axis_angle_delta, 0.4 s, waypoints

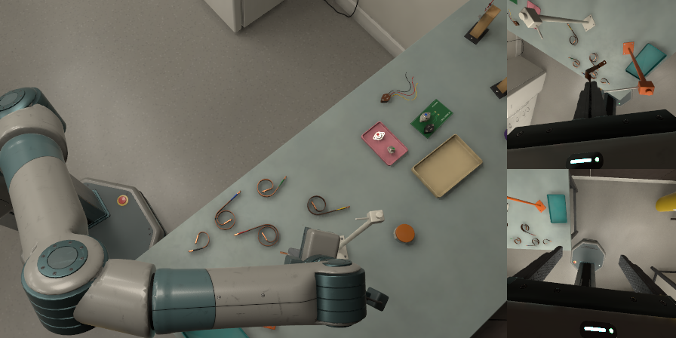R 524 20 621, 0 0 -100, 0 -100 0, 128. L 570 532 474, -31 7 -95, 67 -69 -27, 2. Camera 616 409 1303, -26 17 -95, 55 84 0

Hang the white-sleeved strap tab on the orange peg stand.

right position: -0.1 0.1 0.0; rotation: 0.37 -0.93 0.08 0.1
left position: 0.4 -0.4 -0.1; rotation: -0.65 -0.68 -0.33 0.3; gripper: 0.0
